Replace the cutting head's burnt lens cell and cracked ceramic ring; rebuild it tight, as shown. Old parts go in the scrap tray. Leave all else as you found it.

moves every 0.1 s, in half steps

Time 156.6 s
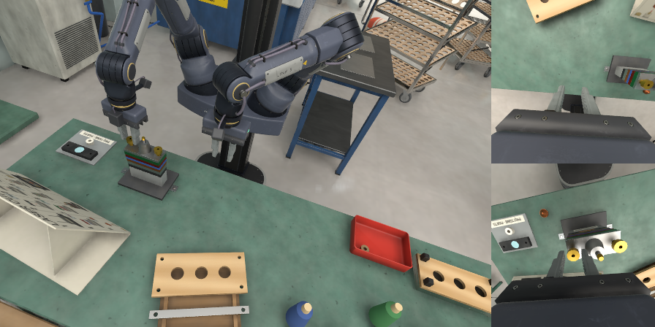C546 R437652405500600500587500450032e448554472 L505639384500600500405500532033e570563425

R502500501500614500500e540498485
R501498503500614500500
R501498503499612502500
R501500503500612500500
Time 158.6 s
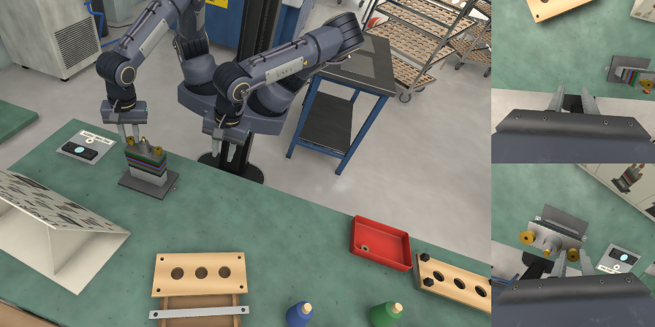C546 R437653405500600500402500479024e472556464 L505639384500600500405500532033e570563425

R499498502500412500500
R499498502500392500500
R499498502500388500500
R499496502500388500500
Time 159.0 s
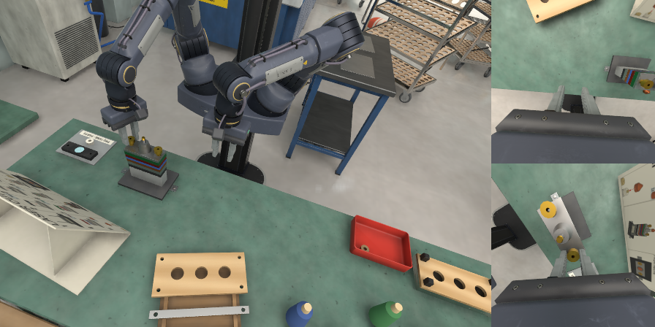C546 R437653405500600500444500417024e465554467 L505639384500600500405500532033e570563425

R499496502500388500500
R499496502500386500500
R499496502500390500500
R499496502500388500500
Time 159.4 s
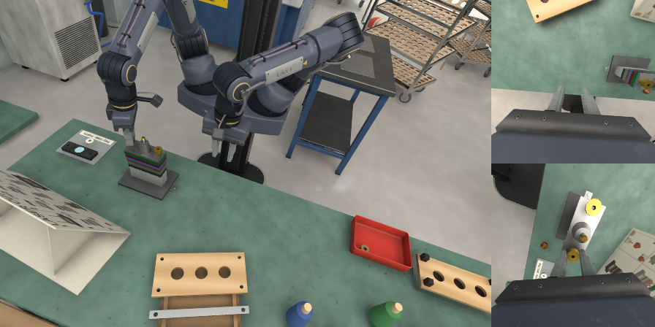C546 R437653405500600500523500403024e457553469 L505639384500600500405500532033e570563425

R499496502501386498500
R499496502501386498500
R499496502500388500500
R499496502500386500500
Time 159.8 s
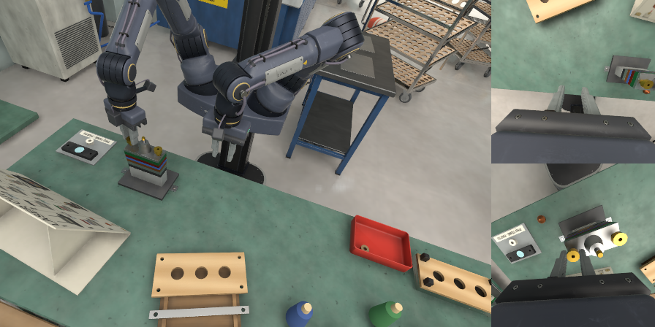C546 R437653405500600500587500452024e449554472 L505639384500600500405500532033e570563425

R499496502500388500500
R499496502498388499500
R500494500498388499500
R500494500500386500500
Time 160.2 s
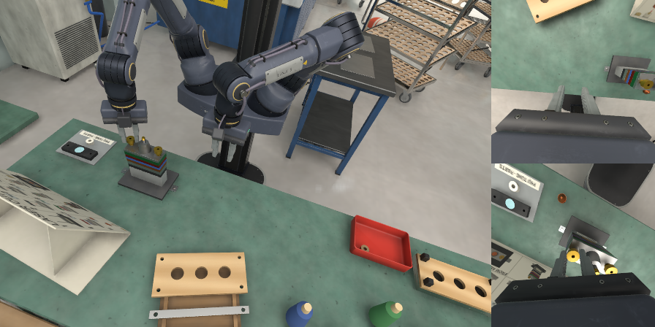C546 R437653405500600500595500531024e442555473 L505639384500600500405500532033e570563425

R500494500500388500500e479508504
R500494500500388500500
R500494500498388499500
R500494500498388499500
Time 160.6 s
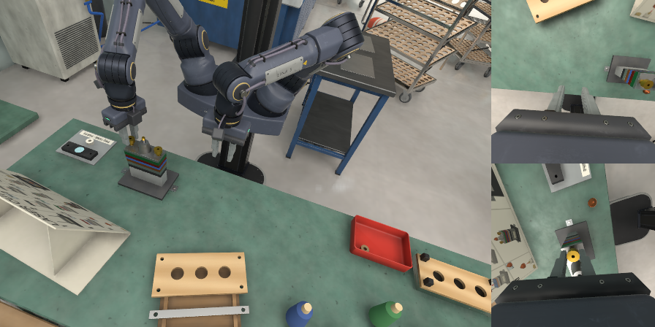C546 R437653405500600500542500591024e437557474 L505639384500600500405500532033e570563425

R502494501500386500500
R501494503500386500500
R501494503501388498500
R501494503500388500500
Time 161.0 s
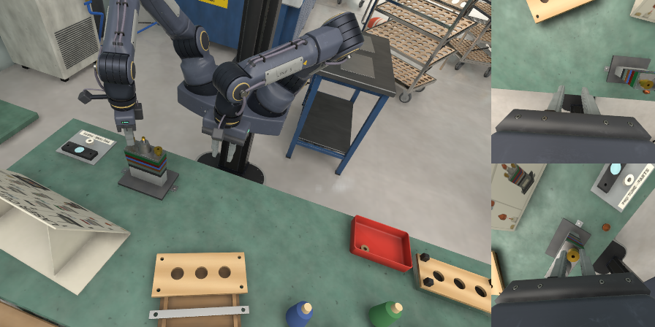C546 R437653405500600500462500592024e431559475 L505639384500600500405500532033e570563425

R501494503500388500500
R501494503500386500500
R501494503500386500500
R501498503500386500500
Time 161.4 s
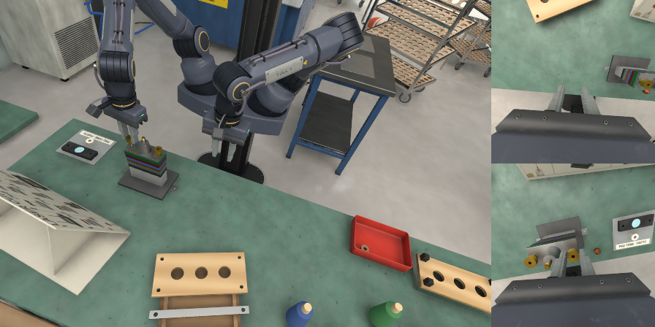C546 R437652405500600500406500534024e426561476 L505639384500600500405500532033e570563425

R501500503501396498500
R501498503501432498500
R501498503500476500500
hold
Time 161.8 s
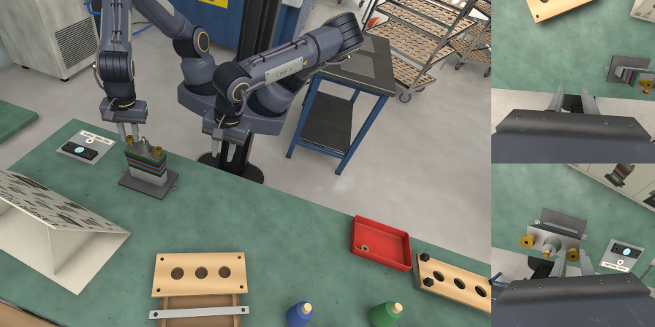C546 R437652405500600500400500495024e423564477 L505639384500600500405500532033e570563425

hold
hold
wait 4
R503480502 L480498509500512500500
R500464504500504500500 L456498515500524500500
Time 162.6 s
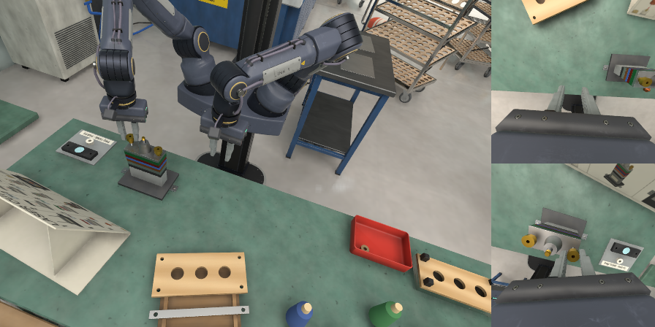C546 R437649405500600500400500495024e423563477 L502639385500600500407500537033e569563425

R483468513500526500500 L430498523500536500500
R465488523500554500500 L412500529499546502500
R447518533500582500500 L400502533500552500500
R439544538500598500500 L399504532500552500500
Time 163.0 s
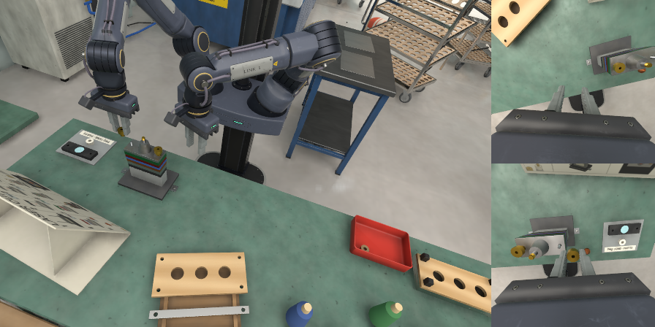C546 R428650410500600500408500539024e424560482 L484639391501600500424500565033e557568421

R442564537500602500500 L401508531500550500500
R447574533500604500500 L403514532499552502500
R456582530500606500500 L410524529499550502500e423546488
R464586525502606501500 L419534525501546503500
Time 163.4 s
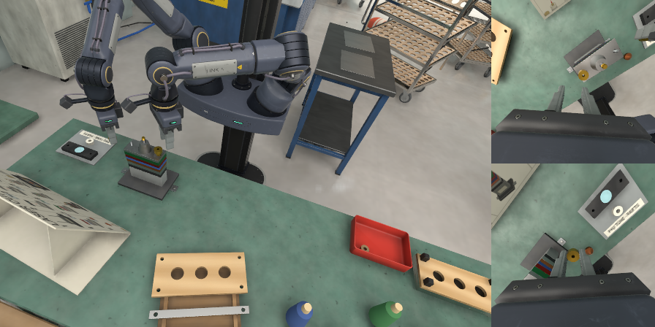C546 R418666417501600500461500592024e422562481 L464643396500600500453500588033e540575418

R472588518501604503500 L448544515500534500500e454550486
R482592515499602502500 L476548509499522502500e479546480
R492580509499580502500 L496540502e498536480
R498568503500556500500 L503530502
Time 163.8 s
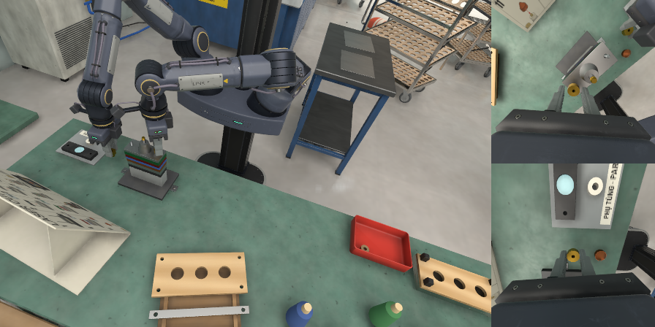C546 R414685419500600500525500597024e422567473 L458653398500600500465500594033e534584415

R502548501500528500500 L502514504500500500500
R502528501
L502498501
R502500501
hold
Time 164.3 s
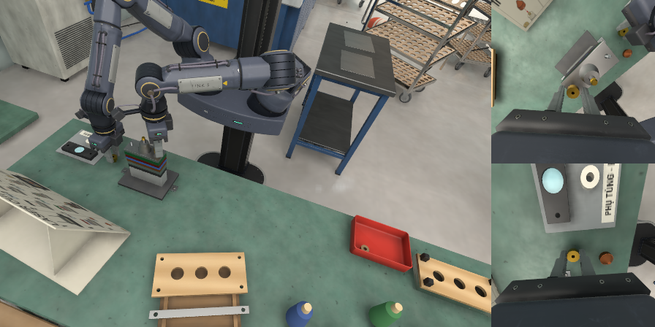C546 R414690419501600500532500595024e421571469 L458654398500600500465500594033e534585415

hold
hold
hold
L504498500
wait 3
R502500501499500502536 L502498501500500500467
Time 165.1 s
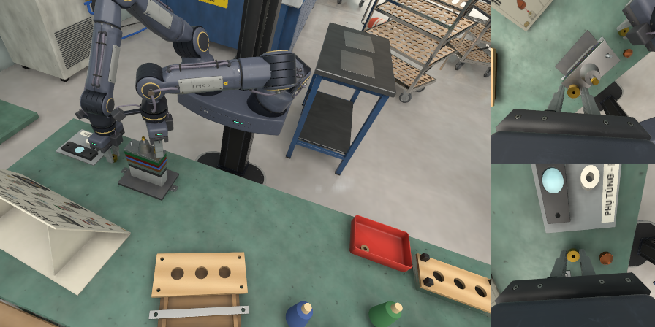C546 R414690419501600500532500595024e421571469 L458654398500600500465500594033e535585415

hold
hold
hold
hold
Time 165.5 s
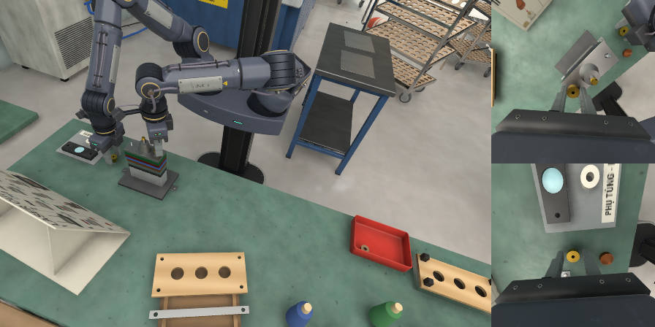C546 R414691419500600500532500595044e422571469 L458654398500600500466500594024e534585415

hold
hold
hold
R502488501 L503500499500476500500
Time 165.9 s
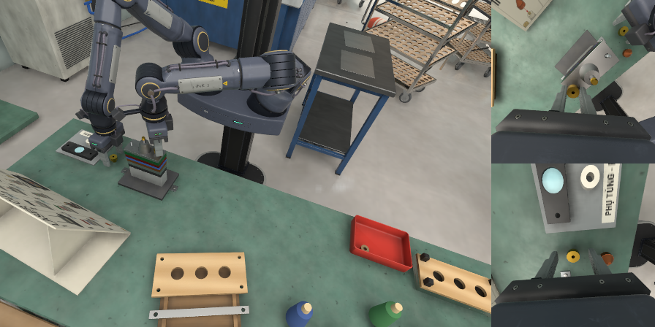C546 R414690419500600500532500595060e422571469 L458654398500600500466500594024e534585415

R502470501 L503498499500432500500
R498446503 L503498499500398500500
R489426507 L503498499500384500500
R478412513 L503498499498382499500
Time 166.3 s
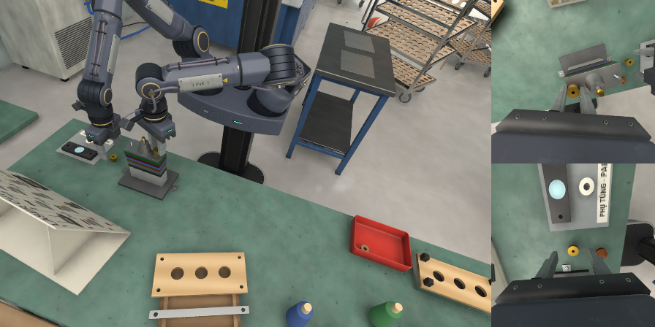C546 R412680420500600500532500595060e423566474 L458654398500600501417500556024e534582417

R473408517 L503498499498384499500e493486512
R468402518 L503498499498382499500
R467404520 L503498499498386499500
R464404520 L503498499498386499500
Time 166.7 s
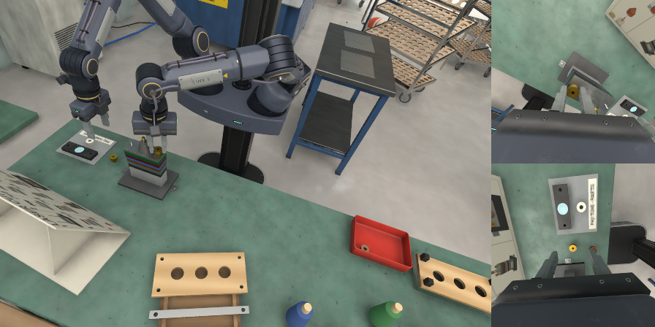C546 R406660423500600500532500595060e424558486 L458654398500600501403500476024e532579420

R461406521 L503498499498386499500
R461410521 L503498499500384500500
R463418522 L504498500500382500500
R471442517 L504496500501384498500e489490514
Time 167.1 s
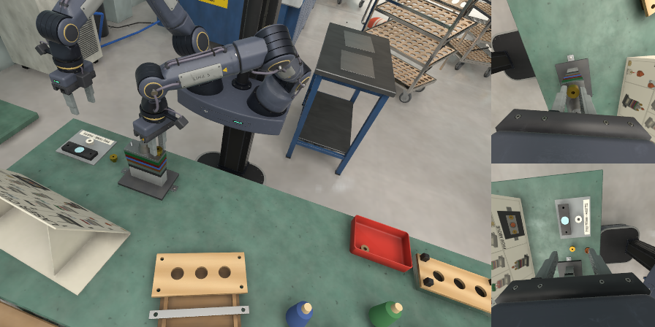C546 R397642427500600500532500595060e425553495 L458654398499600500453500412024e530575424

R481472512 L504496500501386498500
R491494506 L504496500501384498500
R498500503 L504496500500386500500
R501500503 L504496500500386500500
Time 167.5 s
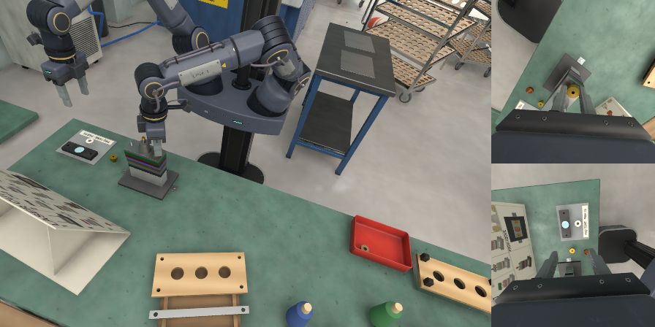C546 R394639429500600500532500595060e425553496 L458654398500600500534500406024e528572427

L504496500501386498500
L504496500501386498500
L504496500500386500500
L504496500498386499500
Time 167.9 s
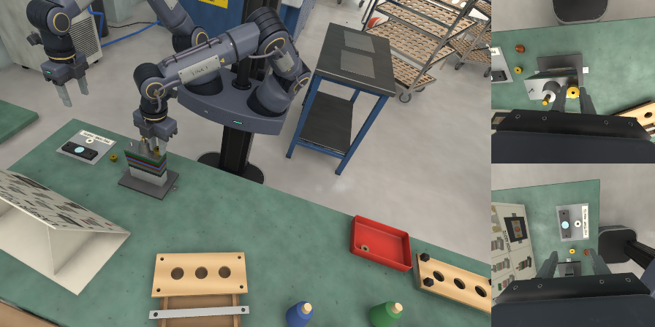C546 R394639429500600500532500595060e425553496 L458654398500600501593501462024e525569432

L504496500498388499500e485494517
L504496500498386499500
L504494500500386500500
L504494500501386498500
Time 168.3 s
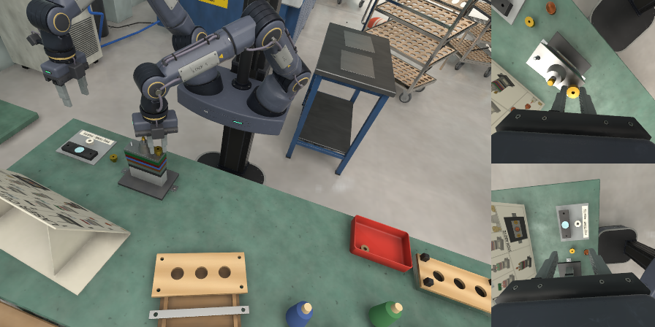C546 R394639429500600500532500595060e425553496 L458654398499600500590500543024e522567436

L504494500501386498500
L504494500498386499500
L503494499498386499500
L503494499498386499500
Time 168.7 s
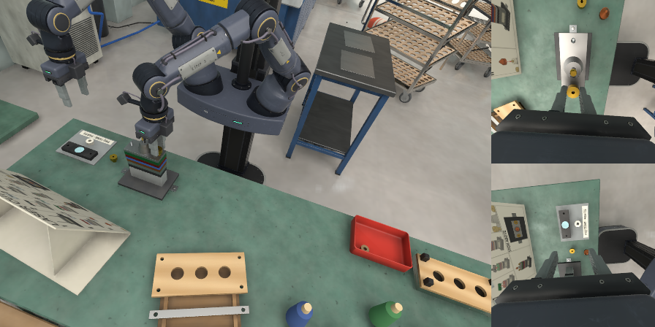C546 R394639429500600500532500595060e425553496 L458653398500600501530500595024e518566441

L503494499498384499500
L503494499500400500500
L503494499500424500500
L503494499498444499500
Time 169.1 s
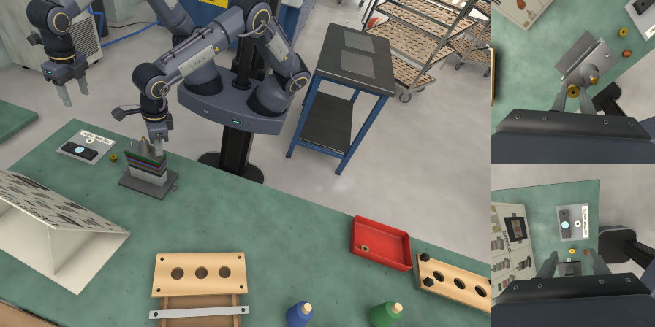C546 R394639429500600500532500595060e425553496 L458653398500600501460499592024e514566446

L504494500498450499500e475506525
L504496500498452499500e453514551
L503494499498468499500e456514546
hold
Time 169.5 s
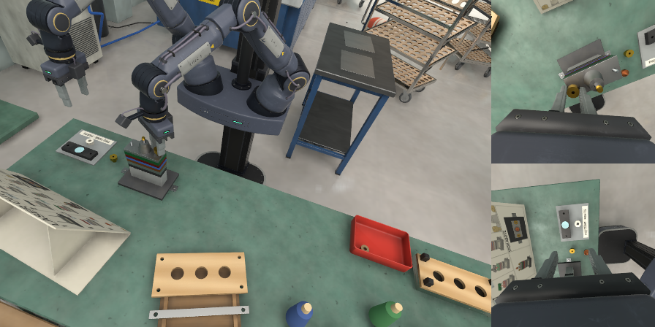C546 R394639429500600500532500595060e425553496 L458653398500600501433499574024e507568454

hold
hold
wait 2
R504498500
hold
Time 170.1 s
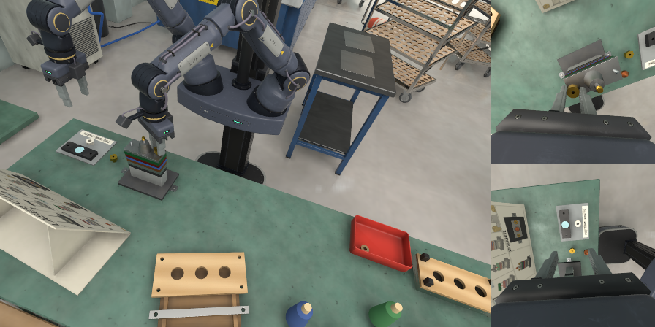C546 R394639429500600500532500595060e425553496 L458653398500600501432500574024e507568454

R504496500
hold
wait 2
L503494499500502500510
L503494499500502500508
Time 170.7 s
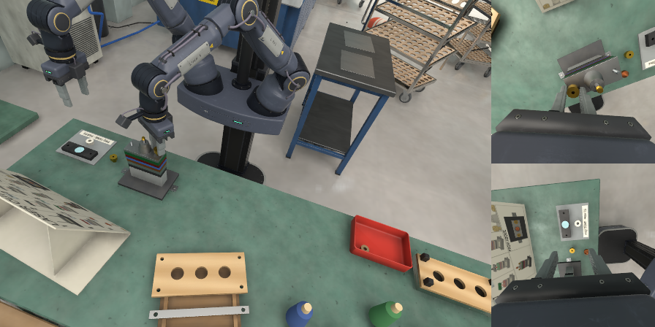C546 R394639429500600500532500595060e425553496 L458653398500600501432499574024e507568454

hold
hold
hold
hold
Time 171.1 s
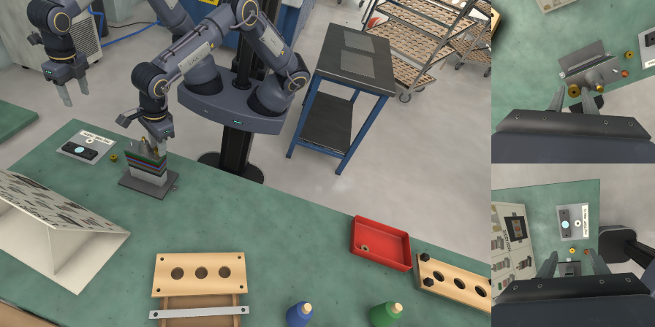C546 R394639429500600500532500595060e425552496 L458653398500600501433500574032e507568454

L502500504500520500500
L503500502500564500500
L504498500499600502500
L502498501499614502500
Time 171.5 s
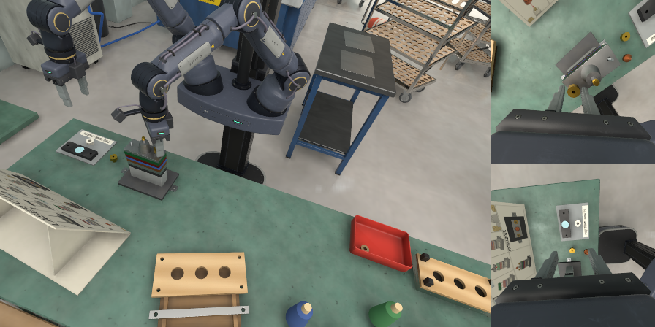C546 R394639429500600500532500595060e425553496 L458653398500600500467500594032e509567452

L502498501500616500500
L502498501500614500500
L503500502500614500500
L503500502500616500500
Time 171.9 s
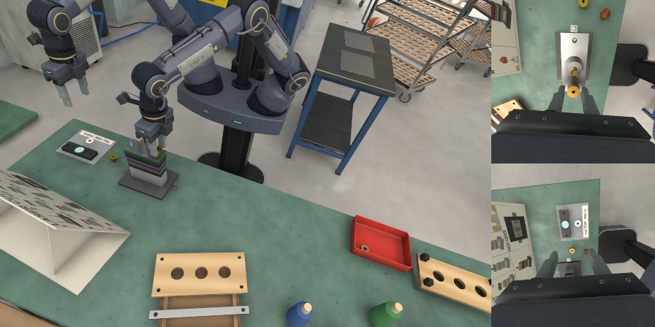C546 R394639429500600500532500595060e425553496 L458653398500600500548500588032e513566447

L502498501500616500500
L502498501502612501500
L503498502502614501500
L503500502500614500500
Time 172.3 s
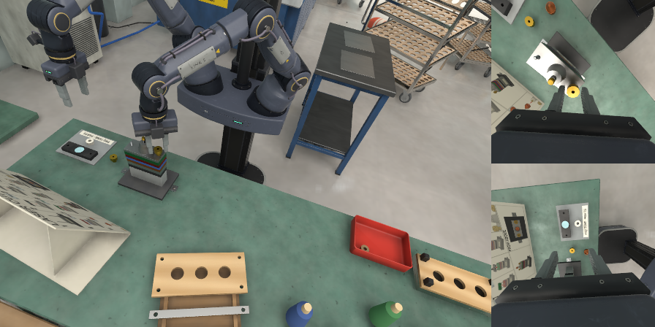C546 R394639429500600500532500595060e425553496 L458653398500600500597500524032e518566441

L502500501499614502500
L502498501500614500500
L504498500500614500500
L502498501500616500500
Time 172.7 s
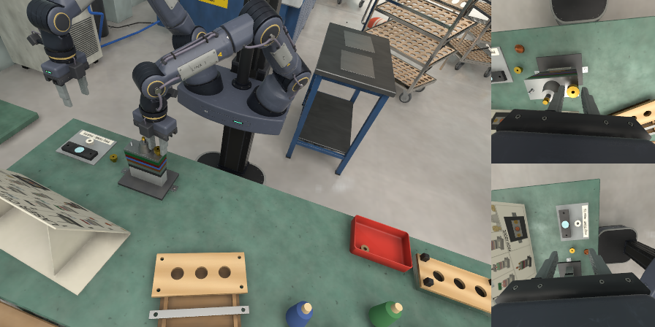C546 R394639429500600500532500595060e425553496 L458653398500600500582500443032e521567436

L502498501500612500500
L503500502500614500500
L503500502500612500500
L502498501500614500500
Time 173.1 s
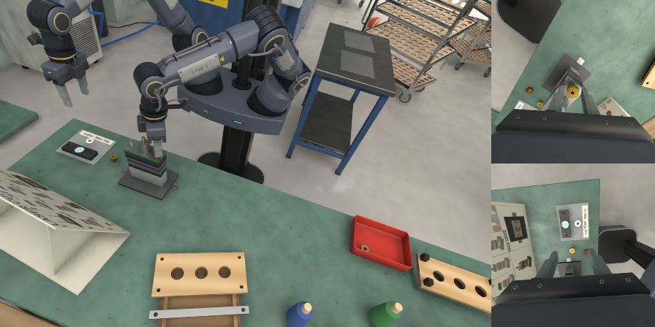C546 R394639429500600500532500595060e425553496 L458653398500600500515500401032e525569432

L502498501500616500500
L503500502502614501500
L503500502500614500500
L502500501500614500500
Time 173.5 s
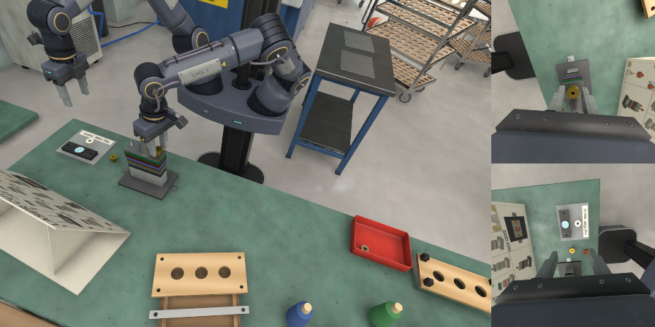C546 R394639429500600500532500595060e425553496 L458653398500600500436500423032e528572427

L501498503500614500500
L502500501500614500500
L503500502499614502500
L503500502500614500500
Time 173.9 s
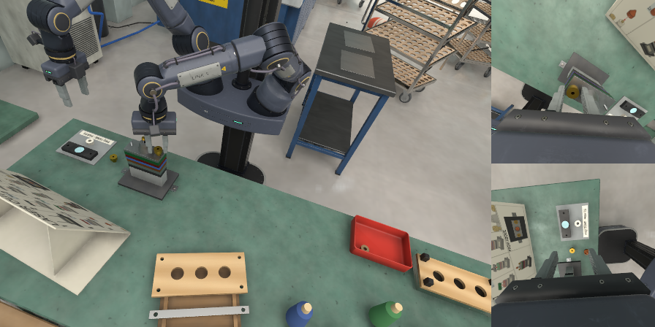C546 R394639429500600500532500595060e425552496 L458654398500600500400500505032e530576423

L504498500500616500500
L502498501502616501500
L502498501502604501500
L502498501500576500500
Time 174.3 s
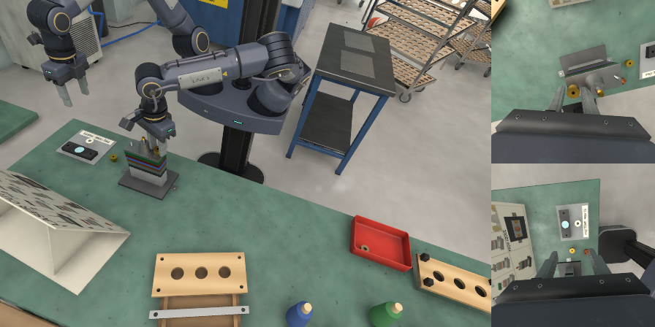C546 R394639429500600500532500595060e425552496 L458653398500600501428500569032e532578420

L502498501499554502500
L503500502499548502500
L502500504500546500500e508530479
L503500502500534500500e511540471
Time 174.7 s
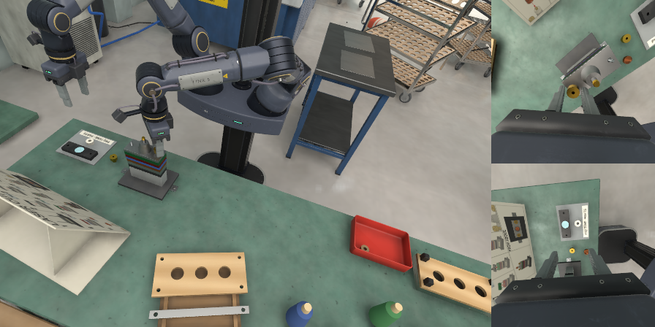C546 R394639429500600500532500595060e425553496 L458653398500600500459500591032e533581418

L503500499
hold
L501498503500500500500
hold
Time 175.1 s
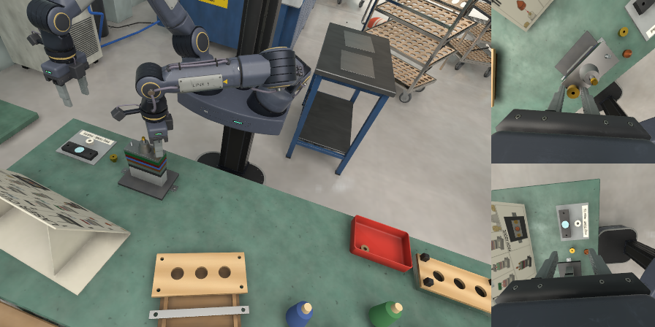C546 R394639429500600500532500595060e425553496 L458654398500600500465500594032e534584415

L504498500500500500468
hold
hold
hold
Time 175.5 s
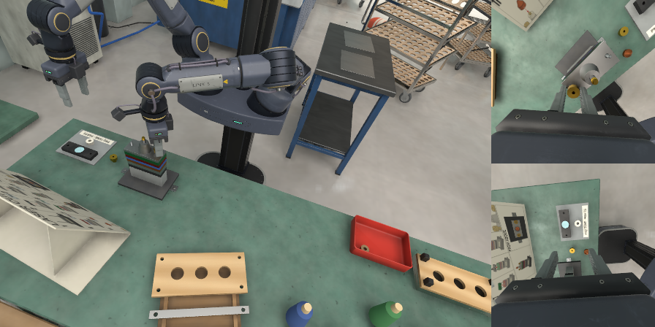C546 R394639429500600500532500595060e425553496 L458654398500600500465500594024e534584415

hold
hold
L502498501
L502498501500472500500
L502498501500426500500
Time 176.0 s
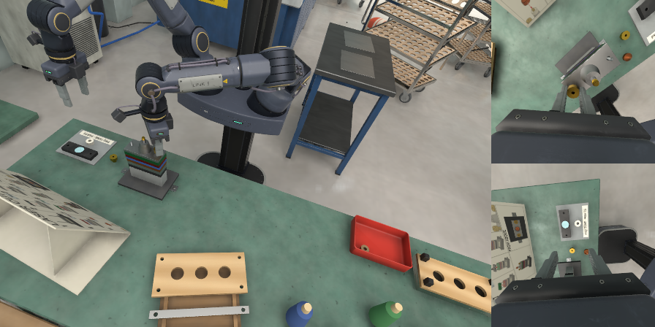C546 R394639429500600500532500595060e425553496 L458654398500600500452500588023e534584416

L502498501500394500500e495490509
L502498501500388500500
L503498499500386500500
L503496499500388500500
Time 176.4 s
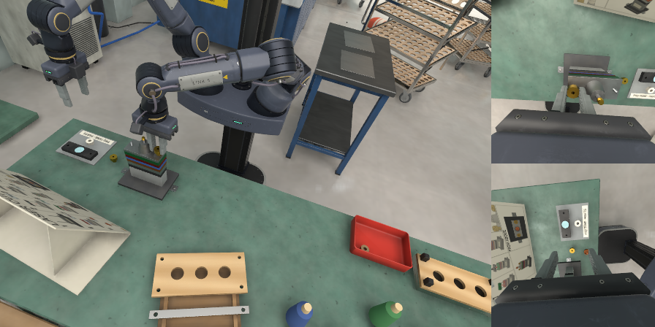C546 R394639429500600500532500595060e425553496 L458654398500600501403500524023e533580418

L503496499498388499500
L503496499498386499500
L503496499500386500500
L503496499500388500500e490488513
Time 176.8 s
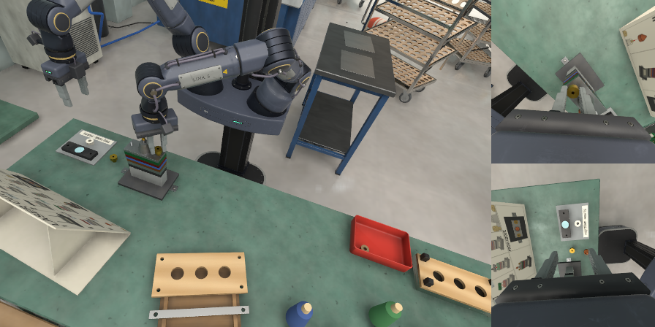C546 R394639429500600500532500595060e425553496 L458653398500600500416500446023e531576422

L503496499498386499500
L503496499500384500500
L503496499501384498500
L504496500501386498500
